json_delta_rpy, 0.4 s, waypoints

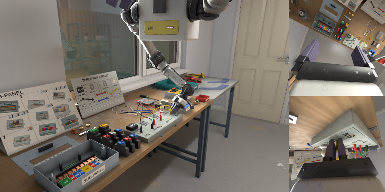R -69 16 851, 46 -38 -80, 62 78 -2, 10. L 468 40 1446, 12 -43 -89, -96 -27 0, 94. Base. Camera 1057 553 1336, -79 -54 -29, -56 83 0

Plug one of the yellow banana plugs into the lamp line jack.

{"right": {"position": {"x": -0.1, "y": 0.0, "z": 1.0}, "rotation": {"roll": 0.3, "pitch": -0.4, "yaw": 0.0}, "grip": 0.27}, "left": {"position": {"x": -0.1, "y": 0.1, "z": 0.9}}, "base": {"forward": -0.2, "left": 0.0, "turn_left": 0.0}}
